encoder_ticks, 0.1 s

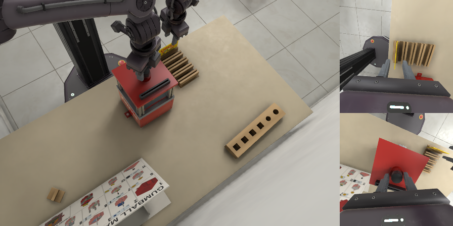R joints 116 11 -109 101 -72 23 158, 433 3 1064, 0 -1 -100, -35 93 -1, 40. L joints 106 56 -126 131 -68 -3 -112, 319 218 932, -8 0 -100, 100 -5 -8, 34. Torso joints 789. Base. Camera 767 -237 1783, -23 27 -93, 64 77 7
3373,2178,809,3192,1225,2308,3841,40,3259,2680,611,3536,1272,2011,774,34,789,0,0,2048

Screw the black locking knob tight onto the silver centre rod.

3403,2168,775,3200,1263,2329,3578,40,3259,2679,611,3536,1272,2010,774,34,790,0,0,2048
